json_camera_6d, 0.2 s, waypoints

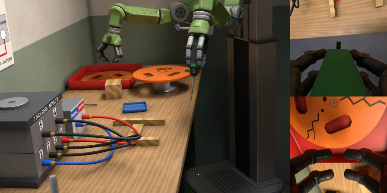R -186 -171 2254, -21 96 21, 92 26 -28, 17, tips 19 -17 131, 18 16 131, -18 16 131, -18 -16 131. L 174 -113 1547, -13 99 -9, 30 12 95, 35, tips 19 25 146, 18 -26 146, -18 -25 146, -18 24 146. Base. Camera 617, -7 -95 -30
{"right": {"position": [-0.186, -0.171, 2.254], "rotation": [0.319, -0.136, 0.938, 0.924, 0.262, -0.277], "gripper": 0.017, "thumb": [0.019, -0.017, 0.131], "index": [0.018, 0.016, 0.131], "middle": [-0.018, 0.016, 0.131], "ring": [-0.018, -0.016, 0.131]}, "left": {"position": [0.174, -0.113, 1.547], "rotation": [-0.944, -0.095, 0.315, 0.303, 0.121, 0.945], "gripper": 0.035, "thumb": [0.019, 0.025, 0.146], "index": [0.018, -0.026, 0.146], "middle": [-0.018, -0.025, 0.146], "ring": [-0.018, 0.024, 0.146]}, "base": [0.000, 0.000, 0.000]}

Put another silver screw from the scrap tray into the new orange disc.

{"right": {"position": [-0.194, -0.161, 2.290], "rotation": [0.453, -0.156, 0.878, 0.880, 0.237, -0.412], "gripper": 0.017, "thumb": [0.019, -0.017, 0.131], "index": [0.018, 0.016, 0.131], "middle": [-0.018, 0.016, 0.131], "ring": [-0.018, -0.015, 0.131]}, "left": {"position": [0.174, -0.114, 1.547], "rotation": [-0.944, -0.094, 0.315, 0.303, 0.120, 0.945], "gripper": 0.020, "thumb": [0.018, -0.011, 0.128], "index": [0.022, 0.023, 0.117], "middle": [-0.014, 0.023, 0.117], "ring": [-0.014, -0.023, 0.117]}, "base": [0.000, 0.000, 0.000]}
